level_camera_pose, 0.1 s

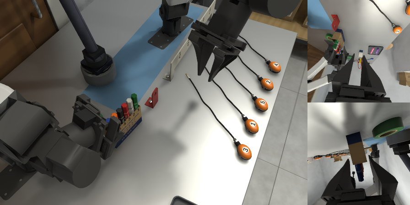R -110 504 282, 53 46 72, -79 -6 62, 54. L 104 396 354, -42 79 -45, 75 3 -66, 24. Camera 571, -2 82 58, 100 2 0
R472626320553546572421494562054 L526599338458579455575503434024

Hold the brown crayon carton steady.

R472626320555539574422494562051
